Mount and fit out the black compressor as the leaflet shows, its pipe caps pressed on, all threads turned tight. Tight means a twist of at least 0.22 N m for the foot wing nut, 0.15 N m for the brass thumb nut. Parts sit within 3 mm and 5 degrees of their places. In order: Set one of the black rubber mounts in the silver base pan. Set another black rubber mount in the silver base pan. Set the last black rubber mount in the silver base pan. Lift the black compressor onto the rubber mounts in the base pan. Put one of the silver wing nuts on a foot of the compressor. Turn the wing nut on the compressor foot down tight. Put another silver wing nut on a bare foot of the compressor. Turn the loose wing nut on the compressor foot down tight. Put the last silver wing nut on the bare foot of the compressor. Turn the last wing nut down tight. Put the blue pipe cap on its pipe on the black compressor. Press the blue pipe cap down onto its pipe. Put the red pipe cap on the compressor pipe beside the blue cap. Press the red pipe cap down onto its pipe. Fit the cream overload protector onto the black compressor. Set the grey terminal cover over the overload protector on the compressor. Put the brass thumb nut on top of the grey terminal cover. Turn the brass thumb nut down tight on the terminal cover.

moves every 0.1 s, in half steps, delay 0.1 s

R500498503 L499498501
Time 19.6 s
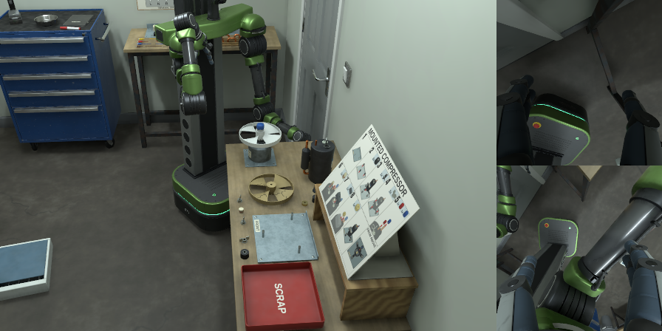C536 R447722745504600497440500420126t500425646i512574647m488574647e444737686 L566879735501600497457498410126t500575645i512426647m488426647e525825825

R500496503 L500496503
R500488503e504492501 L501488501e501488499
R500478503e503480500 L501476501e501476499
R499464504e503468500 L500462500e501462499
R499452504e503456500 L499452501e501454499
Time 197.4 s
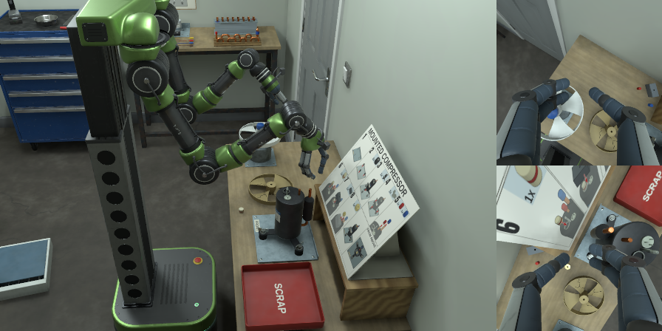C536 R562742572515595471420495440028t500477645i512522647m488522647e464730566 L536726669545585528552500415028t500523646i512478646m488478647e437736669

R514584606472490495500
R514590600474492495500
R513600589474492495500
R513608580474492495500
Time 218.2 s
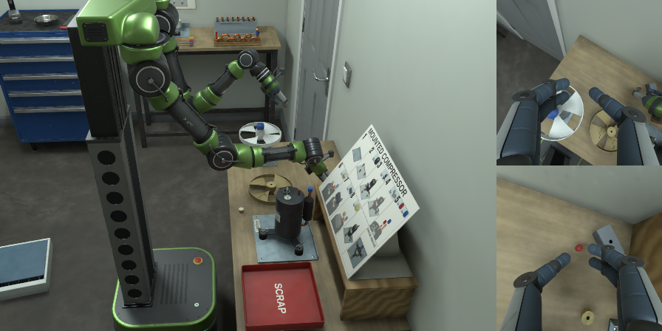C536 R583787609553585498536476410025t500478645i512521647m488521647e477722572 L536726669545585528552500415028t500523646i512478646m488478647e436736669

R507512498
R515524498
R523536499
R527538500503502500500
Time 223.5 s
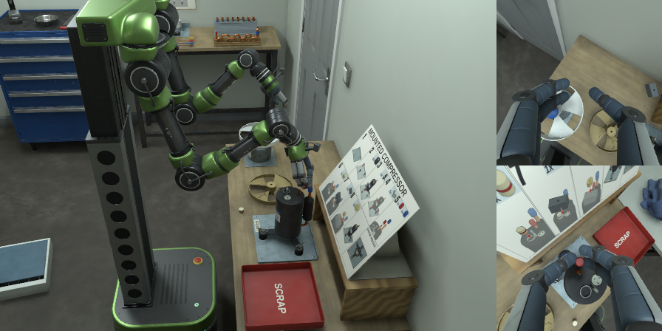C536 R550737549530585457447477418005t500487646i512509646m488512647e452734559 L537727669545585528552500415028t500523646i512478646m488478647e437736669

R475518509m500497499
hold
Rt500501500i500501501
hold
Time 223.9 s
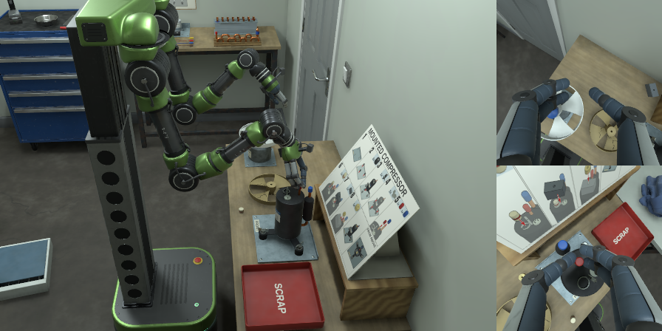C536 R546740550530585456447476419006t500487646i512509646m488512647e448735559 L536726669545585528552500415028t500523646i512478646m488478647e437736669

Rt500501499i500501500m500498499
hold
hold
R497502500
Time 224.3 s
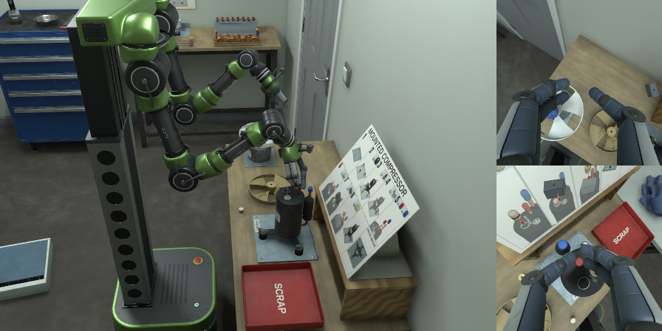C536 R547740550530585456447476419007t500487646i512510646m488512647e448735559 L537726669545585528552500415028t500523646i512478646m488478647e437736669

R496508502t500502499m500497499
R496512502t500504499i500499500m500496499
R497514500i500498499m500496498
R497514500
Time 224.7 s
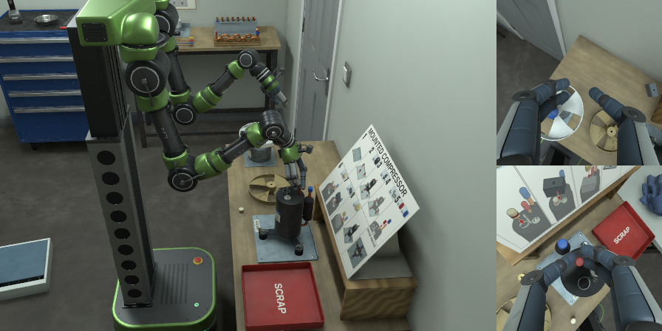C536 R546741550530585456447477419006t500487645i512510646m488512647e447735559 L536726669545585528552500415028t500523646i512478646m488478647e437736669

R497514500m500495498
Rt500502499m500496498
Ri500501501m500496499
hold
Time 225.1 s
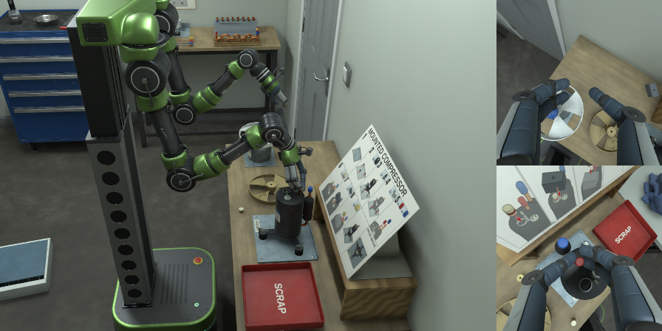C536 R546743550530585456447477419005t500488645i512509645m488512647e446735559 L536726669545585528552500415028t500523646i512478646m488478647e437736669

Rt500503499i500499500
hold
hold
Rt500501500i500501500m500498499
Rt500499500m500499500
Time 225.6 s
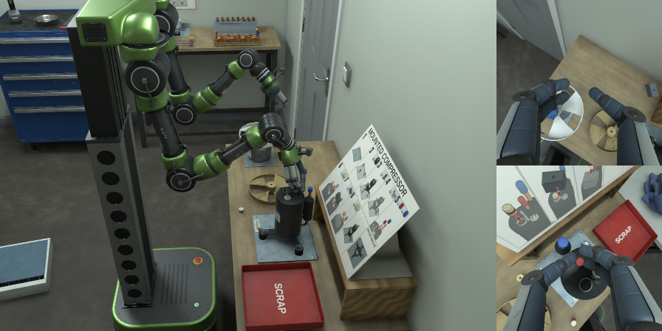C536 R546743550530585456447477419005t500487645i512509646m488512647e446735559 L536727669545585528552500415028t500523646i512478646m488478647e437736669

Rt500498500i500503500m500502500
Rt500497500i500504500m500503500
Rt500496500i500505501m500504500
Rt500492500i500509501m500508500
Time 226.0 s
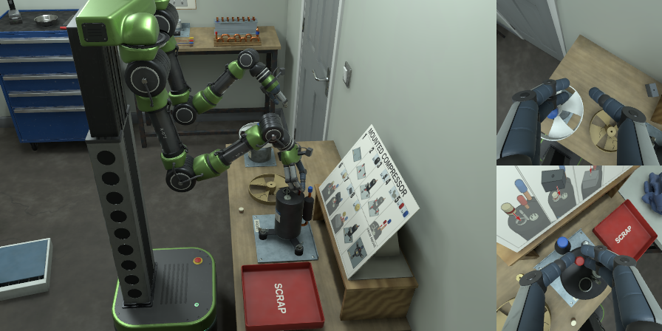C536 R546743550530585456447476419012t500484645i512513646m488515647e446735559 L536726669545585528552500415028t500523646i512478646m488478647e437736669

Rt500494500
Ri500506500
hold
hold
Rm500500499
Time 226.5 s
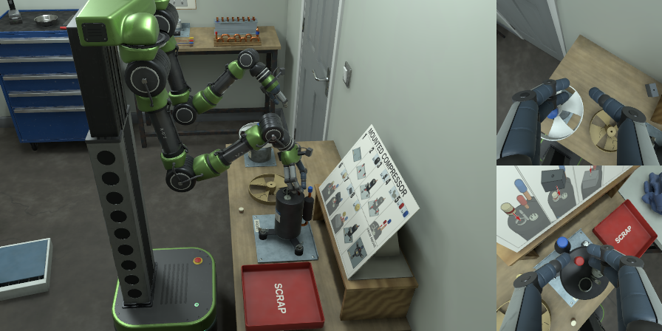C536 R546743550530585456447476419025t500478645i512521647m488521646e446735559 L536726669545585528552500415028t500523646i512478646m488478647e437736669

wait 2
R498490496508494497500
R498480493517490494500
R495472490524486489500
R492470488528484488500
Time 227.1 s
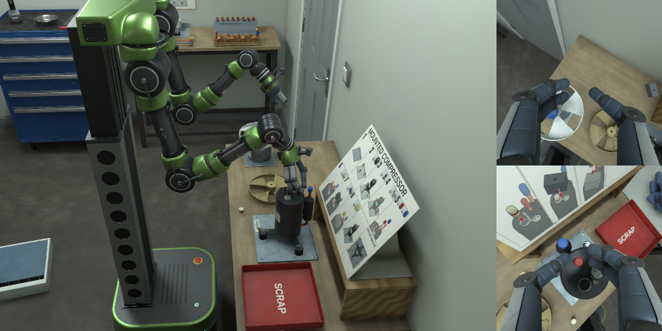C536 R546741550534587464450484415025t500478645i512521647m488521646e445735558 L536726669545585528552500415028t500523646i512478646m488478647e437736669

R485476481529482486500
R479484473529482486500
R476494473529484486500
R481500477528484488500
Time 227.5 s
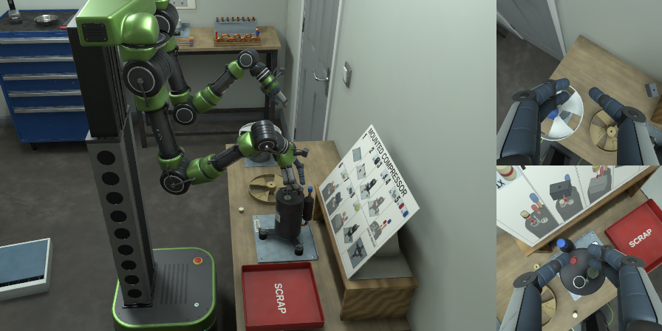C536 R544738546544588483459503409025t500478645i512521647m488521646e441736556 L536726669545585528552500415028t500523646i512478646m488478647e437736669

R488504486519490491500
R493506493510494495500
R496508499
R497506500
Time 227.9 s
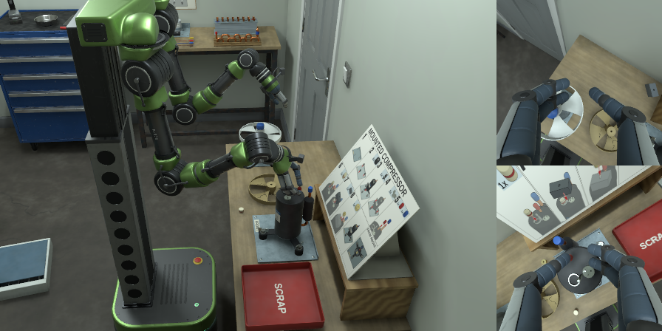C536 R543739545548587493463512408025t500478645i512521647m488521646e438736555 L536726669545585528552500415028t500523646i512478646m488478647e437736669

R499508501
R499510501
R501514501
R501514501
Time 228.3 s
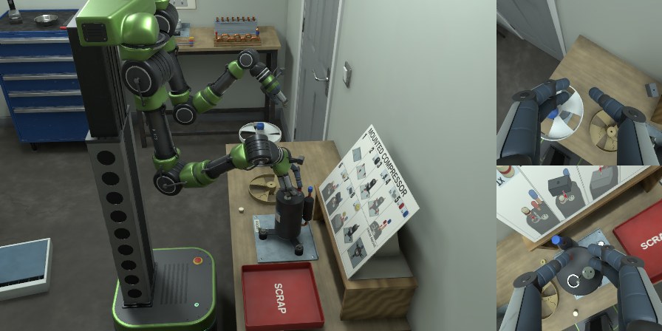C536 R543740545548587493463512408025t500478645i512521647m488521646e438737555 L536726669545585528552500415028t500523646i512478646m488478647e437736669

R501518501
R503524500t500499501
R504528501
R503530500
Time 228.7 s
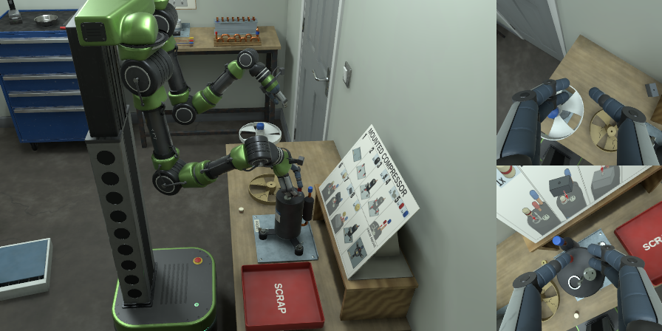C536 R544741545550586493464514408025t500479645i512521647m488521646e437736555 L536726670545585528552500415028t500523646i512478646m488478647e437736669

R501530499
R500528497t500498502
R498518496t500497502
R496508496
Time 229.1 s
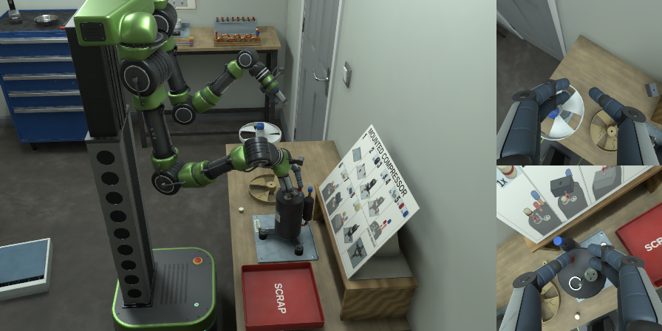C536 R544741545550586494464514408024t500479644i512521647m488521646e437737555 L536726670545585528552500415028t500523646i512478646m488478647e437736669

R493498496t500497503
R493490496
R493484499
R496482502
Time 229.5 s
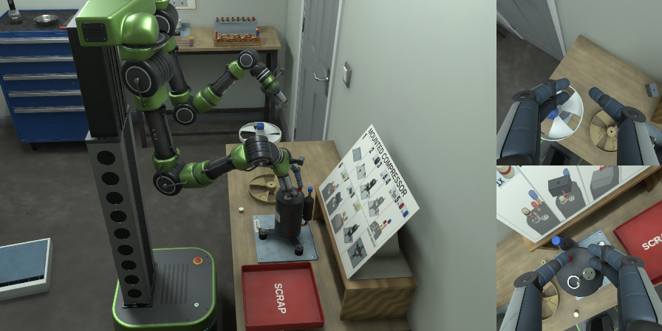C536 R543740545548587493463513408027t500476647i512521647m488521646e438737555 L537727669545585528552500415028t500523646i512478646m488478647e437736669

R500482508490506505500t500501499
R506488514481512509500
R514494524472516512500t500501498
R520500529471516514500t500501499
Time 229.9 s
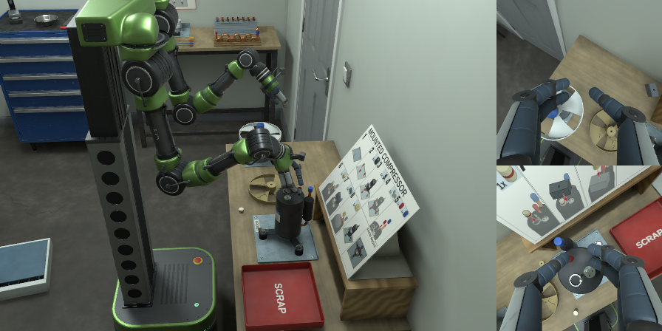C536 R544738546544588483458503409026t500477646i512521647m488521646e441736555 L536726669545585528552500415028t500523646i512478646m488478647e437736669

R518512528471518514500
R512520522471518514500
R503526514472516512500
R500524508475514509500
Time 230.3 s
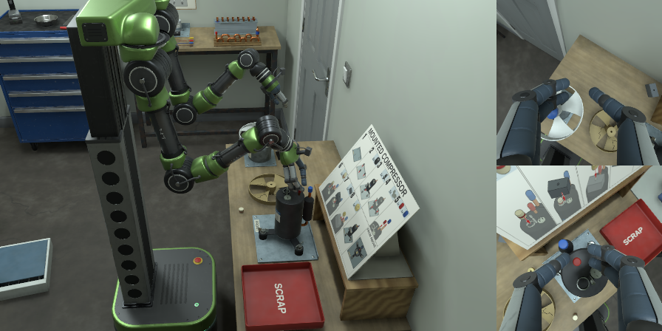C536 R547741550533587464450484415026t500478645i512521647m488521646e446735558 L537726669545585528552500415028t500523646i512478646m488478647e437736669

R499516504
hold
R497502500
hold
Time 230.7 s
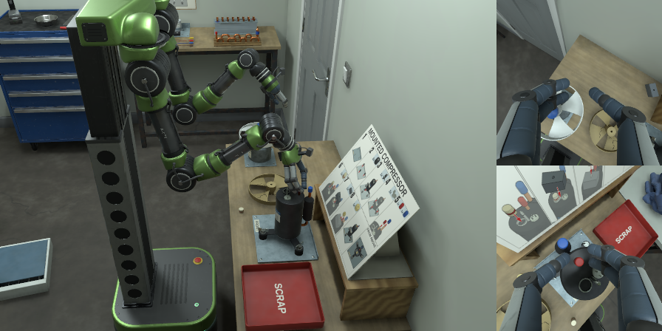C536 R547743550530585457447477418026t500478645i512521647m488521646e446735559 L536726669545585528552500415028t500523646i512478646m488478647e437736669

hold
hold
R497484500 L490510485499502501500
R499472499t500496500i500505500m500504500 L482522467496502504500
R501464482503496497500t500487500i500513500m500513500 L468540438493504510500
